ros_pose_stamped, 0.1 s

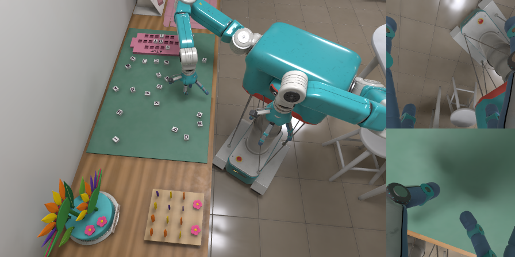R 302 -400 59, 0 0 -100, -96 -27 0, 35, tips 0 -24 123, 96 0 108, 0 24 123, -96 0 109. L 417 34 271, 0 0 -100, 0 -100 0, 126, tips 0 73 123, 73 0 123, 0 -73 123, -73 0 123. Base. Camera 929 49 983, -42 -28 -86, -58 82 2
right_pose: {position: {x: 0.3022, y: -0.3998, z: 0.0588}, orientation: {x: -0.795, y: 0.606, z: 0.001, w: 0.002}}
right_gripper: {position: 0.0348}
right_thumb: {thumb_x: 0.0000, thumb_y: -0.0243, thumb_z: 0.1233}
right_index: {index_x: 0.0959, index_y: 0.0000, index_z: 0.1084}
right_middle: {middle_x: 0.0000, middle_y: 0.0240, middle_z: 0.1230}
right_ring: {ring_x: -0.0961, ring_y: 0.0000, ring_z: 0.1085}
left_pose: {position: {x: 0.4171, y: 0.0336, z: 0.2708}, orientation: {x: 1.000, y: 0.000, z: -0.001, w: 0.000}}
left_gripper: {position: 0.1261}
left_thumb: {thumb_x: 0.0000, thumb_y: 0.0727, thumb_z: 0.1231}
left_index: {index_x: 0.0728, index_y: 0.0000, index_z: 0.1231}
left_middle: {middle_x: 0.0000, middle_y: -0.0728, middle_z: 0.1231}
left_ring: {ring_x: -0.0728, ring_y: 0.0000, ring_z: 0.1231}
base: {forward: 0.0000, left: 0.0000, turn_left: 0.000}

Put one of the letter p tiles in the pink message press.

right_pose: {position: {x: 0.3338, y: -0.3485, z: 0.0585}, orientation: {x: -0.779, y: 0.627, z: 0.001, w: 0.002}}
right_gripper: {position: 0.0345}
right_thumb: {thumb_x: 0.0000, thumb_y: -0.0240, thumb_z: 0.1235}
right_index: {index_x: 0.0951, index_y: 0.0000, index_z: 0.1088}
right_middle: {middle_x: 0.0000, middle_y: 0.0234, middle_z: 0.1230}
right_ring: {ring_x: -0.0961, ring_y: 0.0000, ring_z: 0.1086}
left_pose: {position: {x: 0.4171, y: 0.0337, z: 0.2708}, orientation: {x: 1.000, y: 0.000, z: -0.002, w: 0.000}}
